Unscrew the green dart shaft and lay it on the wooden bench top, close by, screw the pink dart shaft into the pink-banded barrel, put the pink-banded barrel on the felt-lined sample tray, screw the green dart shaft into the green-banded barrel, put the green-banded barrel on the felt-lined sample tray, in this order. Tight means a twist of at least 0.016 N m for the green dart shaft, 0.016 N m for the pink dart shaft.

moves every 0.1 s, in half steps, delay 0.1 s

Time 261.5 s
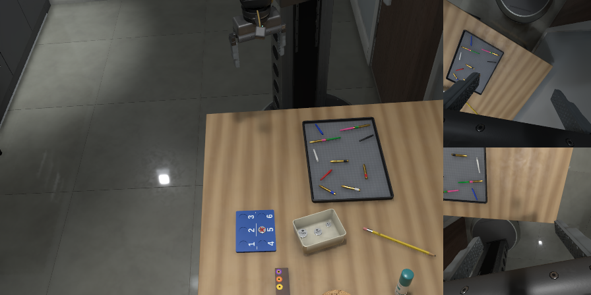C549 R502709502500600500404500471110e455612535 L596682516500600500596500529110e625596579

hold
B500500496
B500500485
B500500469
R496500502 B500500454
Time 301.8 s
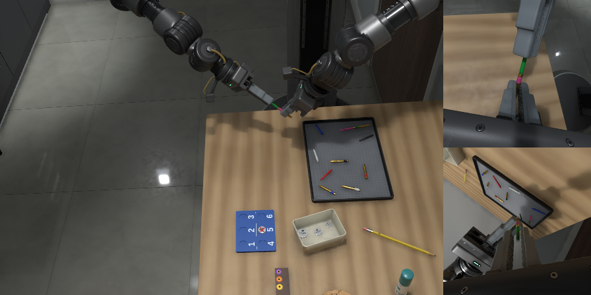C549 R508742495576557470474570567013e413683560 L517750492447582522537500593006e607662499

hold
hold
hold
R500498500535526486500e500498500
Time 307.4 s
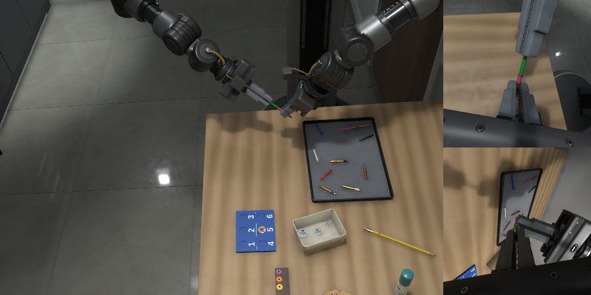C549 R508742496576557470564438546004e412690562 L517750492447582521537500593006e607662499

R500500500413436533500
R500500500412434535500
R500500500413434536500
R501500499414436534500
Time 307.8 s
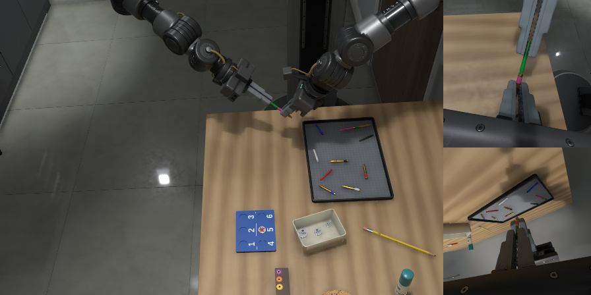C549 R508742496576557469538499592004e412687562 L517750492447582522537500593006e607662499

R501500499414436534500e503480494
R500500500412434535500
R500498500419438533510
R500500500450462521509
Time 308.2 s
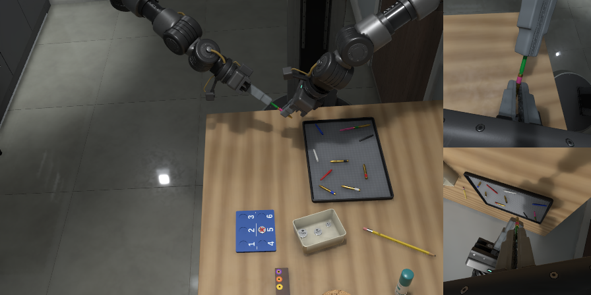C549 R508742496576557470487560579004e413684561 L517750492447582522537500593006e607662499

R501500501482486507500
hold
hold
hold
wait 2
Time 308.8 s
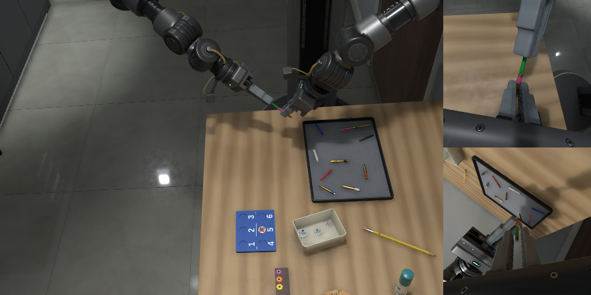C549 R508742496576557470474569567013e413683560 L517750492447582522537500593006e607662499

R500500500535526486500
R500500500570554473500
R500500500584564467500e497514506
R500498500586564466500
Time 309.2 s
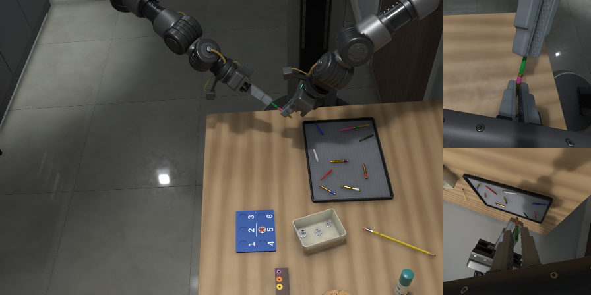C549 R508742496576558470502545589013e413684561 L517750492447582522537500593006e607662499

R500500500586564466500
R500500500586566466500
R500500500587566467500e499512504
R501500501588566465500
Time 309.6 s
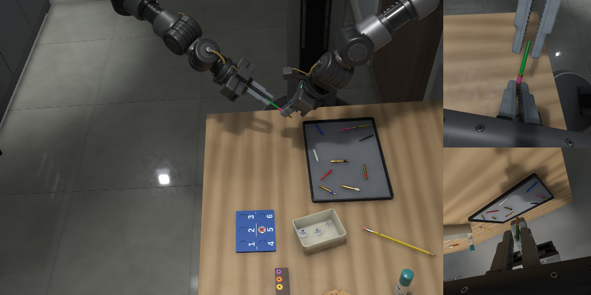C549 R508742495576557469549480585013e413688562 L517750492447582522537500593006e607662499

R501500501586564466500
R500500500586564466500
R500500500584564467500e501508499
R500500500587564467500
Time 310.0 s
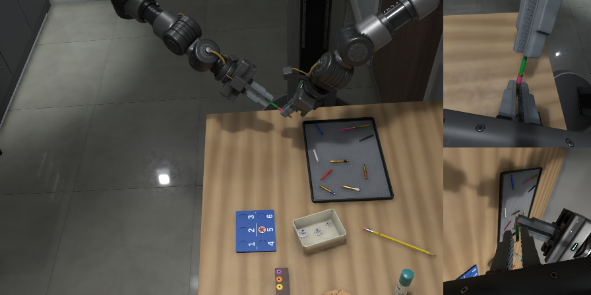C549 R508742495576557469564427525013e413691562 L517750492447582522537500593006e607662499

R501498501586564466500
R501498501586566466500
R500500500587564467500
R500500500588564465500
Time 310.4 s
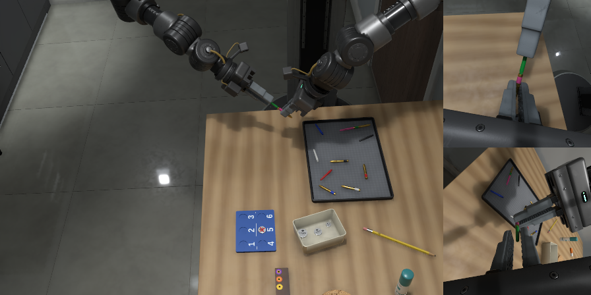C549 R508742496576557469538422449013e413694563 L517750492447582522537500593006e607662499

R500500500588566465500
R500500500587566467500e501510501
R500498500586564466500
R500500500586564466500
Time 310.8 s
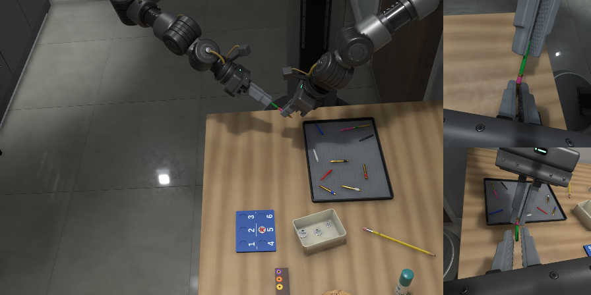C549 R508742495576557469486468406013e413698563 L517750492447582522537500593006e607662499

R500502500587566467500
R500500500588566465500
R501500501588566465500e504510498
R501500501586564466500
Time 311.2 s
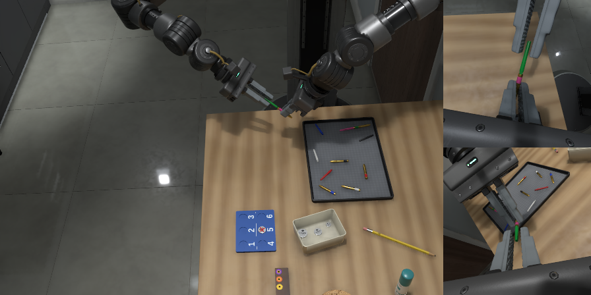C549 R508742496576557469444534425013e414701564 L517750492447582522537500593006e607662499

R501498499586566466500
R500500500581560467500
R500500500553538479500
hold
